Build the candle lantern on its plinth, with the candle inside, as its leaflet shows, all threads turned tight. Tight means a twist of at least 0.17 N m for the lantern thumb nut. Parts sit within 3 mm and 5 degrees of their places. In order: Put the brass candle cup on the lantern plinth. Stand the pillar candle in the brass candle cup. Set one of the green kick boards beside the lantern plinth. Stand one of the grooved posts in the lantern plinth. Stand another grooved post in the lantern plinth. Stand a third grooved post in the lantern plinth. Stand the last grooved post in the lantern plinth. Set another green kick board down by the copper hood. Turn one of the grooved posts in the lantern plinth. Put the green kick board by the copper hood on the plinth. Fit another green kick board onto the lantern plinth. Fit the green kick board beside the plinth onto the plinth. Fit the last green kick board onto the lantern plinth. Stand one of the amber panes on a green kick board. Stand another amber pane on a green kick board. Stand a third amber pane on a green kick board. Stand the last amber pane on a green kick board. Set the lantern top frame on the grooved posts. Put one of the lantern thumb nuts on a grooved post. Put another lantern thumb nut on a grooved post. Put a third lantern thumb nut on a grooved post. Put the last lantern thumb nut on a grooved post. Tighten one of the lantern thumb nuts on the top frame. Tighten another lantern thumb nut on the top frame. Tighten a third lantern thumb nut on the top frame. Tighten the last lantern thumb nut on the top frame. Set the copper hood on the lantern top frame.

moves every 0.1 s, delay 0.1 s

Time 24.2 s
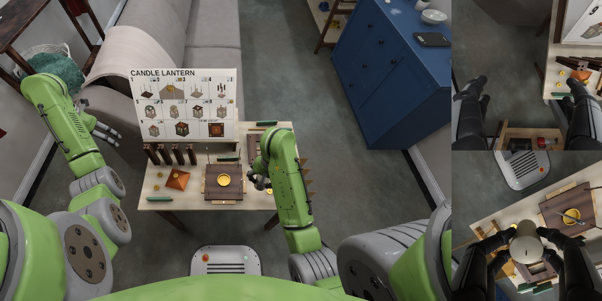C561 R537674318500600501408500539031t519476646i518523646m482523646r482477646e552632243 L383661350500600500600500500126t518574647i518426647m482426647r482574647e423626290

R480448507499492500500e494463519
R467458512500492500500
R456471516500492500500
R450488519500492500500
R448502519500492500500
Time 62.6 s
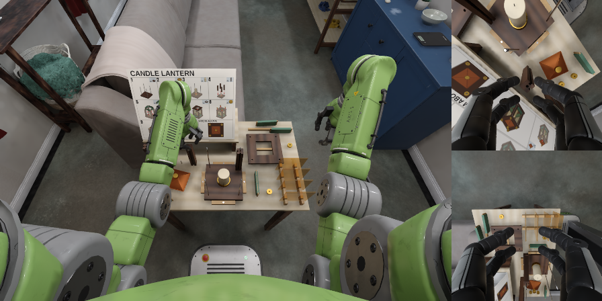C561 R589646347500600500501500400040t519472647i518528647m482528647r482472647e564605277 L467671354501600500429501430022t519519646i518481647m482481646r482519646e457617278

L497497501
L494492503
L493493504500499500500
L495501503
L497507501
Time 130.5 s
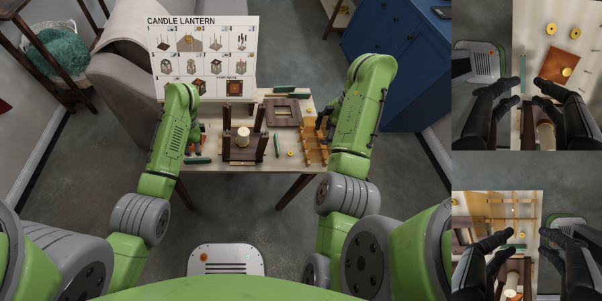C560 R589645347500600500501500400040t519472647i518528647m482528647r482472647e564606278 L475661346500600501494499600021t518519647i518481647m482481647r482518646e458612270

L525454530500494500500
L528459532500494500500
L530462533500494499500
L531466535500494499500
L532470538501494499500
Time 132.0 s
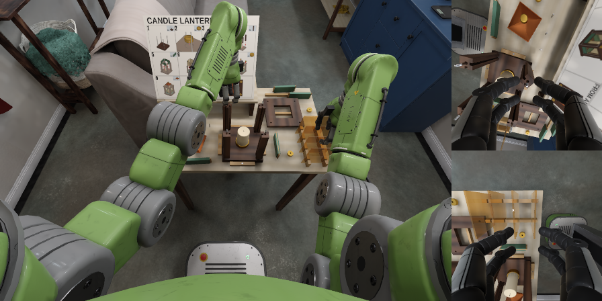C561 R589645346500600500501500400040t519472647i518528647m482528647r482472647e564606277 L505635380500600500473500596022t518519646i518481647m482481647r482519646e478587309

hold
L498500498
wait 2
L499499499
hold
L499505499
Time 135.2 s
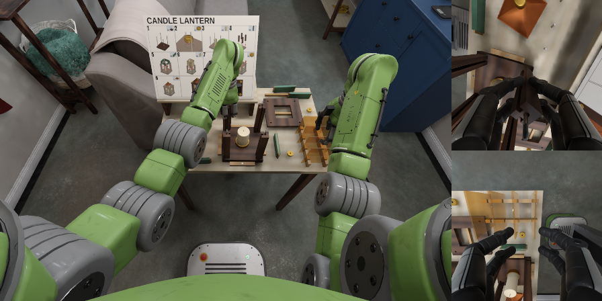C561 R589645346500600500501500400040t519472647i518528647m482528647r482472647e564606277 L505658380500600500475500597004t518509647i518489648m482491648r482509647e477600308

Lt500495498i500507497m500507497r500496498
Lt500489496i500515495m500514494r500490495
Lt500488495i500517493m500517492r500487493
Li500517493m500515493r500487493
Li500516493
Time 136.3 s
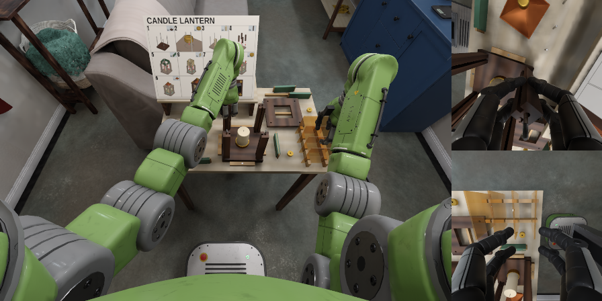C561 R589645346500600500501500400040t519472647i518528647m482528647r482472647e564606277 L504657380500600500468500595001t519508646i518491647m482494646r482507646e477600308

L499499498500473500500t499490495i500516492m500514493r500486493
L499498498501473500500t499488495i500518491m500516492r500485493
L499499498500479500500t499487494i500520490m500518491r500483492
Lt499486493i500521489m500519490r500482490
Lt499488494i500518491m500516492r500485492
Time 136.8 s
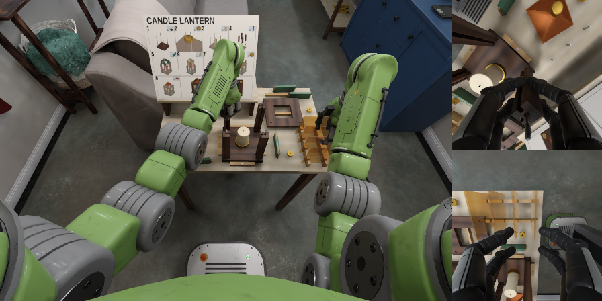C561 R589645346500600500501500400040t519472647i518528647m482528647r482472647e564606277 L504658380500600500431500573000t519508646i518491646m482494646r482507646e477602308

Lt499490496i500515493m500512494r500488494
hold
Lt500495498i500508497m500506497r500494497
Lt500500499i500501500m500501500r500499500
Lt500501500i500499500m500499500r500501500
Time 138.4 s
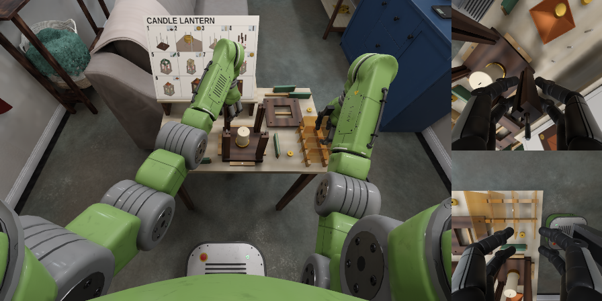C561 R589645346500600500501500400040t519472647i518528647m482528647r482472647e564606277 L504657380500600500430500572025t518520646i518480646m482480646r482520646e477602308

L499460499
L498449498500502500500
L493448492500505500500
L486454482500510500500
L477468471500513500500
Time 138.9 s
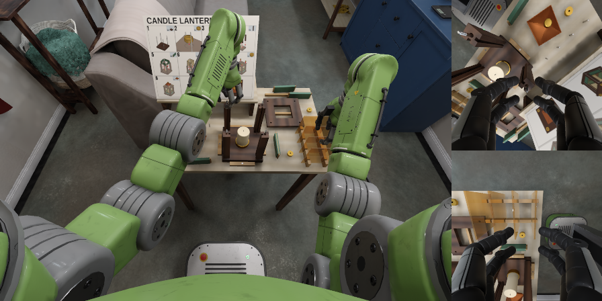C561 R589645346500600500501500400040t519472647i518528647m482528647r482472647e564606277 L503636378500600501434499575025t518520646i518480646m482480646r482520646e477593308

L469484462499515500500
L465501457499515501500
L465513456498515501500
L467523459498515501500
L469531462498516501500
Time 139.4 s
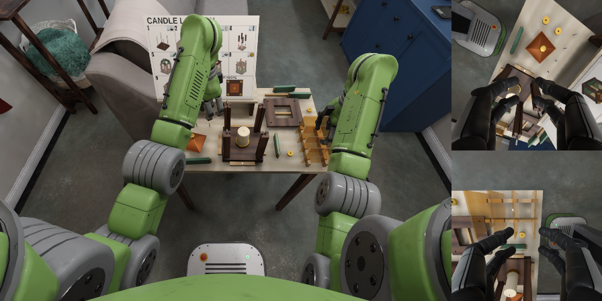C561 R589645346500600500501500400040t519472647i518528647m482528647r482472647e564606277 L488633359501600502455499590025t518520646i518480646m482480646r482520646e468594290

L472538467499516501500
L476544470499515501500
L480548475499515501500
L485551480499515500500
L490549487499514500500
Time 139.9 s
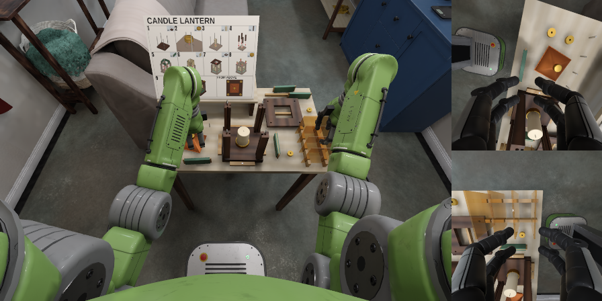C561 R589645347500600500501500400040t519472647i518528647m482528647r482472647e564606278 L476654345500600501482499598025t518520646i518480646m482480646r482520646e459608272

L494543493499510500500
L498528497500506500500
L499513498501503500500
hold
hold
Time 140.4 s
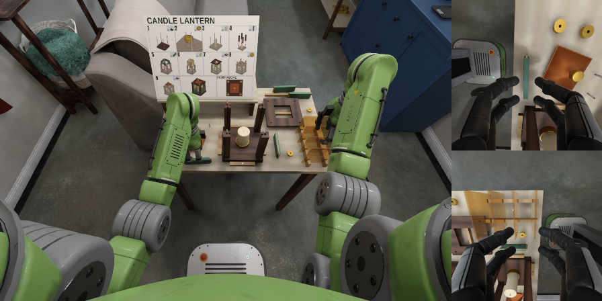C561 R589645347500600500501500400040t519472647i518528647m482528647r482472647e564606277 L473670342500600500495500600025t518520646i518480646m482480646r482520646e458618267

Le501504503
hold
hold
hold
hold
L501513499500500500500
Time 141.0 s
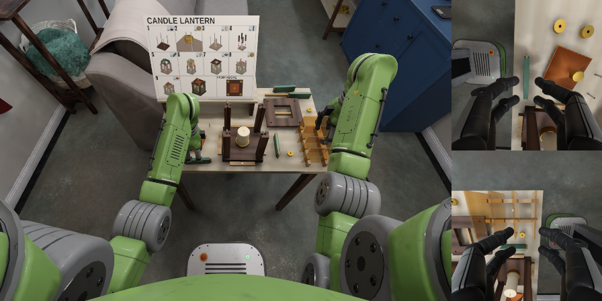C561 R589645347500600500501500400040t519472647i518528647m482528647r482472647e564606277 L473670342500600500495500600025t518520646i518480646m482480646r482520646e458618267

L501526499
L501532498
L500528499500500500500
L499517499
hold
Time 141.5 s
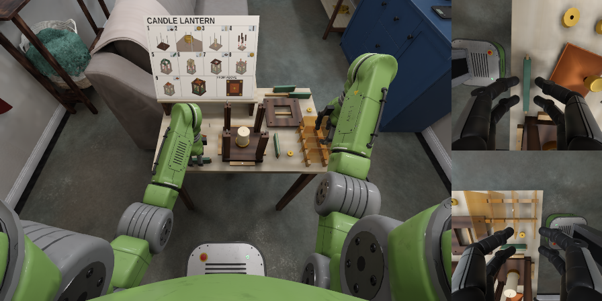C561 R589645347500600500501500400040t519472647i518528647m482528647r482472647e564606277 L474681342500600500495500600025t518520646i518480646m482480646r482520646e458623267

hold
hold
Lt500498500i500502500m500502500r500499500
Lt500496500i500504500m500504500r500496500
L500500499i500504500
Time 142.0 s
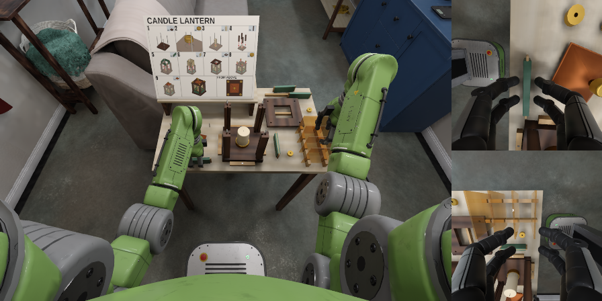C561 R589645347500600500501500400040t519472647i518528647m482528647r482472647e564606277 L474683342500600500495500600023t518519646i518480646m482481646r482520646e458624266

Lt500496500i500505500m500504500r500496500
Lt500496500i500505500m500504500r500496500
Lt500496500i500505500m500504500
Lt500496500i500505500m500504500r500496500
Lt500496500i500505500m500504500r500496500
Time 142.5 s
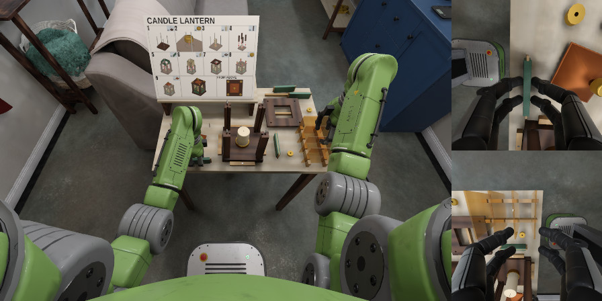C561 R589645347500600500501500400040t519472647i518528647m482528647r482472647e564606277 L474683342500600500495500600010t518513646i518487647m482487646r482514646e458624266

Lt500501500i500499500m500504500
Lt500498499i500505498m500504499r500497499
Lt500493497i500511495m500510496r500491496
Lt500488495i500517492m500515493r500485493
Li500517492m500515492r500485493
Li500516493m500515493
hold
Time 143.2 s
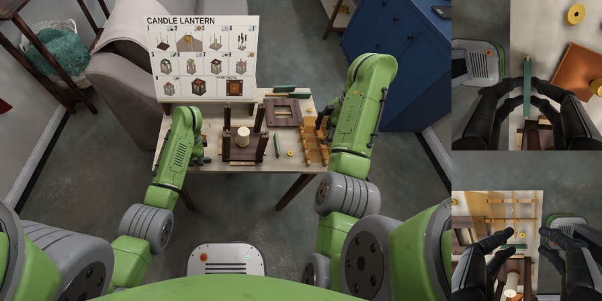C561 R589645347500600500501500400040t519472647i518528647m482528647r482472647e564606277 L474683342500600500495500600007t518512646i518489646m482489646r482512646e458624266

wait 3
L499497499
L499488499
L500481499
L500484499
hold
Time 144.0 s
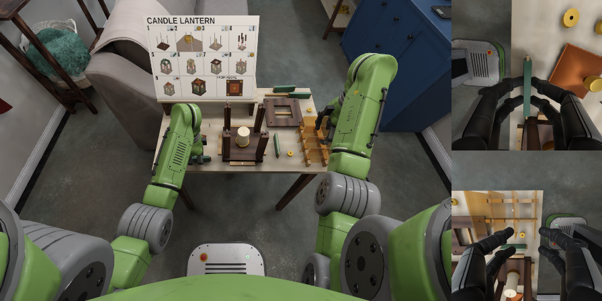C561 R589645347500600500501500400040t519472647i518528647m482528647r482472647e564606277 L474679342500600500495500600007t518512646i518489646m482489646r482512646e458622266

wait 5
L500500499
hold
hold
hold
L500482500500496500500
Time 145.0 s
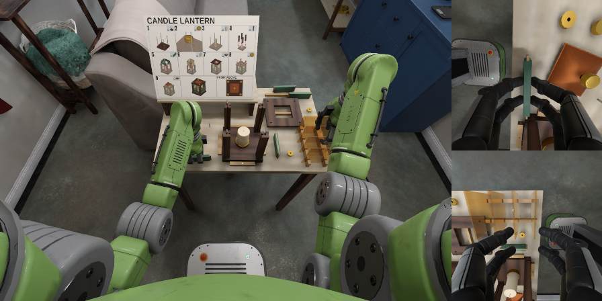C561 R589645347500600500501500400040t519472647i518528647m482528647r482472647e564606277 L474678342500600500495500600007t518512646i518489646m482489646r482512646e458622266

L501463500500490499500
L506449504501477499500
L512446508501465498500
L520445514501458498500
L526448518501456498500
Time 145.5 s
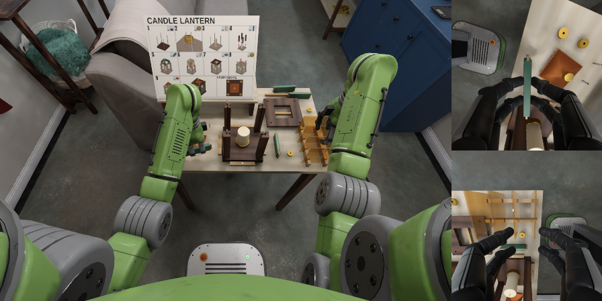C560 R589645347500600500501500400040t519472647i518528647m482528647r482472647e564606277 L477660344501600502466499594007t518512646i518489646m482489646r482512646e459616270

L531452522501456498500
Re500501501 L534455524502457498500e519470530
L537459525503457499500
L538463525503458499500
L534475522503464499500
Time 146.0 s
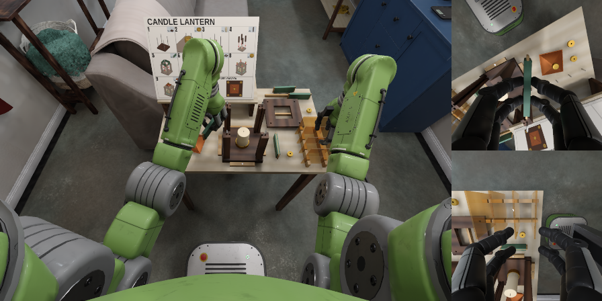C561 R589646347500600500501500400040t519472647i518528647m482528647r482472647e564607277 L493637355501600506409498542007t518512646i518489646m482489646r482512646e468603284

L527487518503472499500
L515506510502484499500
L505519503
L499518499
hold
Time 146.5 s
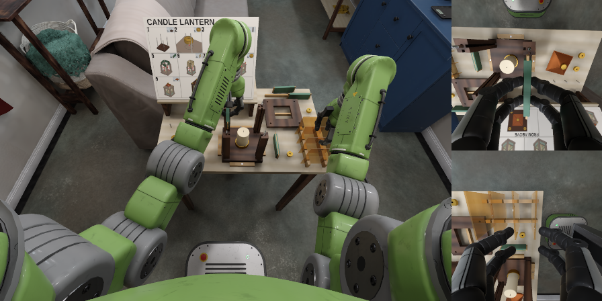C561 R589646346500600500501500400040t519472647i518528647m482528647r482472647e563607277 L505634363498600508400498501007t518512646i518489646m482489646r482512646e476602293

L498500498
hold
hold
L498500500500501499500
L497500500499503499500
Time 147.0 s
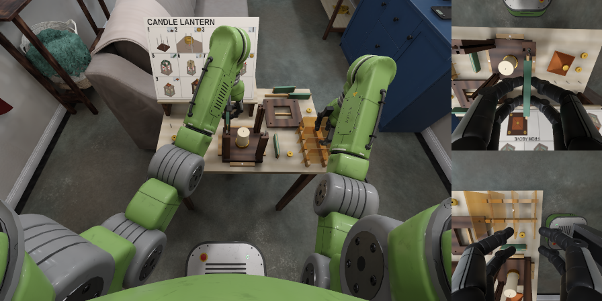C561 R589646346500600500501500400040t519472647i518528647m482528647r482472647e564607277 L505636363499600509400499502007t518512646i518489646m482489646r482512646e476604293

L497500499
Re500501501 L498501498e499496499
L499503498e499499499
L499505499t500489495i500515494m500514494e499501500
L499507498e499503499
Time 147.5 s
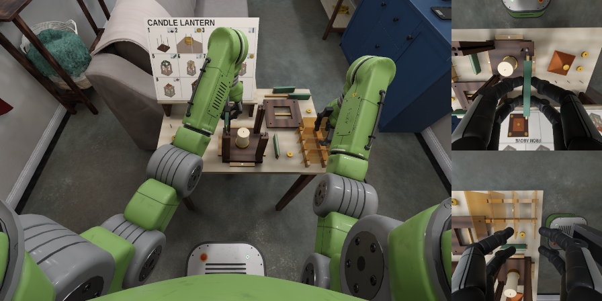C561 R589647346500600500501500400040t519472647i518528647m482528647r482472647e564608277 L504637363500600508400500505007t518512646i518489646m482489646r482512646e475604293

Re500501501 L498506497e498501497
L498506497
L499506498
L499505500497500500500
L499503502495500500500
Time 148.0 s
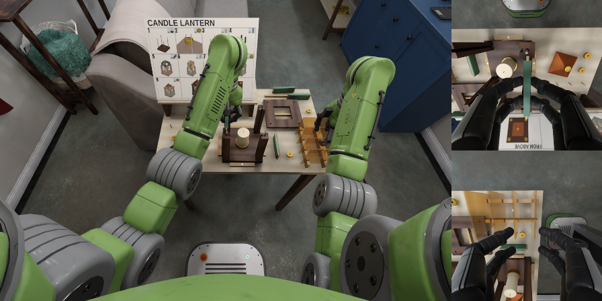C561 R589647346500600500501500400040t519472647i518528647m482528647r482472647e564608277 L504641363500600508400500504007t518512646i518489646m482489646r482512646e474606292

L499501502494500500500
L499501501495500500500
hold
L499499499
hold
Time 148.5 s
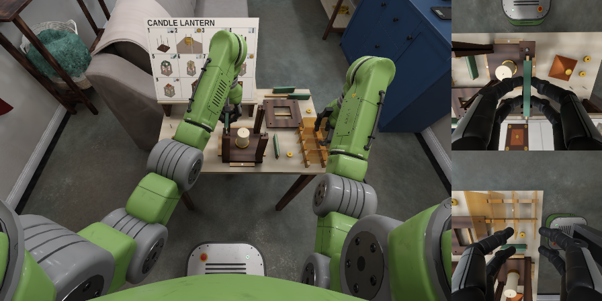C561 R589647346500600500501500400040t519472647i518528647m482528647r482472647e564608277 L504643364500600499400500504007t518512646i518489646m482489646r482512646e475602296

hold
L499511499
L499523499
L499530499
L499531499500500498500
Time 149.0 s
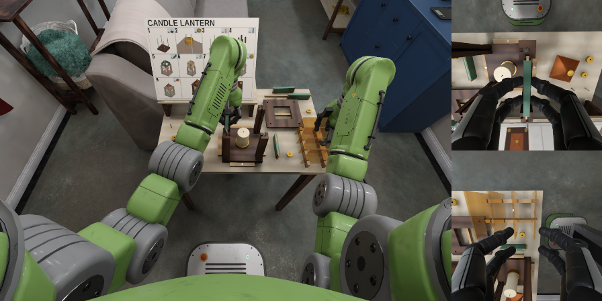C561 R589647346500600500501500400040t519472647i518528647m482528647r482472647e564608277 L504647364499600499400500504007t518512646i518489646m482489646r482512646e475605296

L498531498500500494500
L496531498500499488500
L495531499501499485500
L496532499501500484500
L496532499500500485500
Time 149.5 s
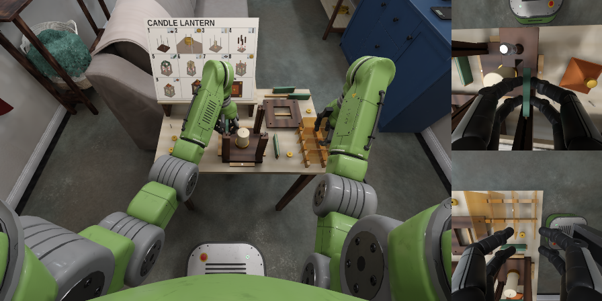C561 R589647346500600500501500400040t519472647i518528647m482528647r482472647e564608277 L504664364513599499401513504007t518511646i518488647m482489646r482512645e470618293

L496531499500500487500
L498529499501500491500i500517492m500516492
L499524498501500496500
L499514498
hold
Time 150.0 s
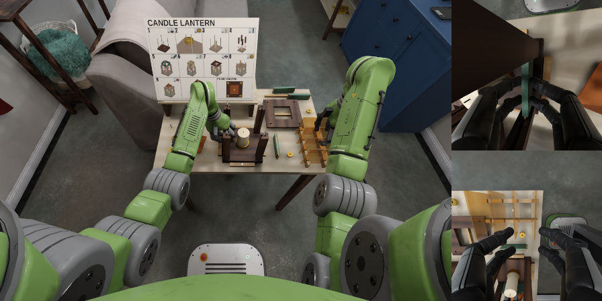C561 R589647346500600500501500400040t519472647i518528647m482528647r482472647e564608277 L503679364530595499405530504007t518510645i518487647m482488647r482511645e465627290

hold
Lt500492497m500518491r500488496
L499500499
hold
L499500499
hold
L499499499
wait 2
Lt500492497i500519491r500489496
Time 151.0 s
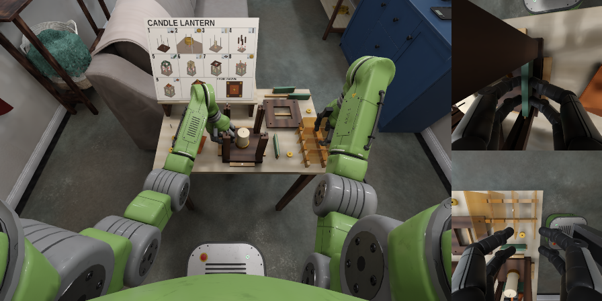C561 R589647346500600500501500400040t519472647i518528647m482528647r482472647e564608277 L503680364530595499405530504007t518510645i518487647m482488647r482511645e465627290

Rt500501500i500499500 Lt500493497i500518491
R493502505t500507500i500494500m500494500r500506500 Lt500497499i500509497m500509497r500495499
R484506516t500508500i500493500m500493500r500507500e497500513 Lt500500499i500500501m500499500r500499500
R475511527500499500500t500504499i500494499m500494499r500506499e495500519 Lt500501500i500499500r500501500
R469513535t500502500i500498500m500498500r500501500e493503527 Lt500502500i500499500m500499500r500502500e500500501
R466515538501499500500t500504500i500496500m500495500r500504500 L499491499t500502500i500498499m500499499r500502500
R465515540501499500500t500504499i500496499m500496499r500504499 L499476499t500503500i500497499m500497499r500503500
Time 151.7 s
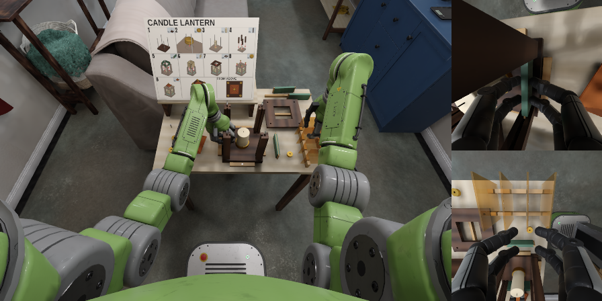C561 R580651357500600499502499400027t519478646i518521646m482522646r482478646e562608285 L503679364530595499405530504011t518512645i518485648m482485647r482512645e465627290

R465515539t500502500i500498500m500499500r500502500 L499462499t500503500i500496499m500496499r500504499
R465514539502499500500t500501500i500498500m500498500r500501500 L499454498t500504501i500496500m500496500r500503501
R465515539502499500500t500504499i500494499m500494499r500506499 L500450498500500505500t500504501i500498500r500503501
R466515538502499500500t500501500i500499500m500499500r500501500 L502450499500500512500t500503501r500503501
R469513535502499500500t500504499i500495499m500495499r500505499 L504450500500500518500
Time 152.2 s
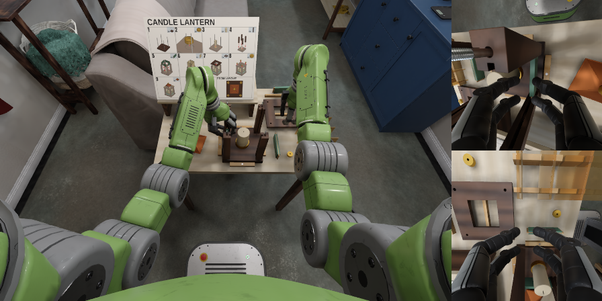C561 R563659377500600498504498400018t519483646i518517646m482517646r482482646e557608302 L503661364528596500404528504020t518517646i518481647m482481646r482517646e466621291

R474511529t500498501i500502501m500502501r500498501e493495516 L504450500500500523500e526447513
R483507519e494501511 L502453498500500519500e520444508
Rr500498501e497504506 L497458496499500510500t500501500e509452503
L483469494
L465481492
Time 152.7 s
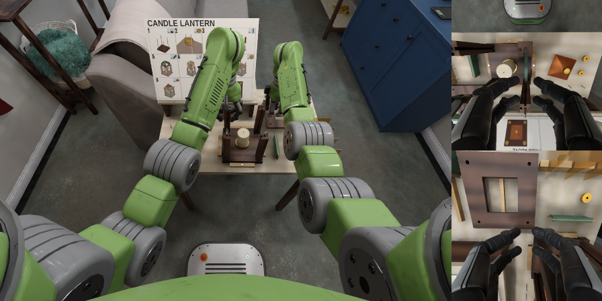C561 R552665390500600499505499400018t519483646i518517646m482517646r482483646e551606312 L503639363500600500400500503022t518518646i518481647m482481647r482519646e474599294

R498499499e500501501 L450494489e476490484
L444501488
L443505487
L444507487
L444508488e478513488
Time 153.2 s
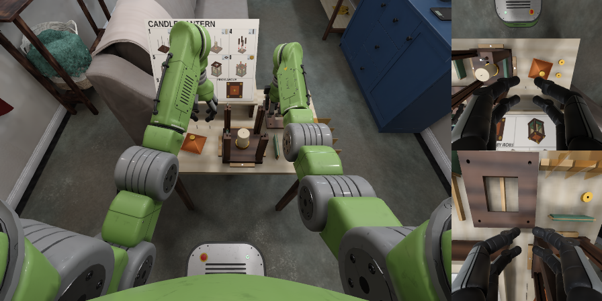C561 R552666390500600500505500400018t519483647i518517647m482517646r482483646e552608313 L480635359500600500400500503022t518519646i518481647m482481647r482519646e463596286

Re500502502 L443510488e479516490
R500499498e500499502 L443510488e480516492
L443509488
L444511487
L444510487
